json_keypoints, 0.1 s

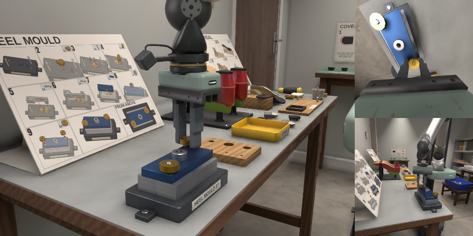R 424 -329 879, 1 0 -100, -26 -96 0, 27. Camera 919 -36 1060, -82 -52 -24, -54 84 -1
{"arm": {"points": [423.6, -328.9, 999.4, 430.7, -305.9, 879.5, 418.3, -351.3, 879.3]}}

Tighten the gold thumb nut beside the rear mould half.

{"arm": {"points": [423.1, -330.3, 999.9, 426.2, -320.2, 880.0, 421.7, -339.7, 879.9]}}
